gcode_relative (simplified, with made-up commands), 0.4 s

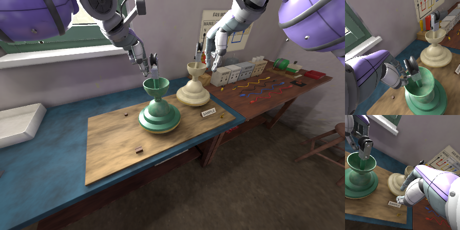R 537 -243 293, 0 0 -100, 100 0 0, 9, tips 15 30 124, 15 64 125, 6 44 74, -10 40 66. L 624 -34 263, -5 -20 -98, -98 22 0, 0, tips 17 -36 124, 21 -57 126, 7 -45 62, -10 -43 56. Base. Camera 202 -22 421, 72 -19 -67, -26 -97 0

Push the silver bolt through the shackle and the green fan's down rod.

T1 G91 G1 X0.0 Y0.0 Z0.0 A0.0 B0.0 C0.0 S9.8
T2 G91 G1 X-2.9 Y-9.7 Z0.1
T2 M100 (index) 0.8 1.3 -1.4
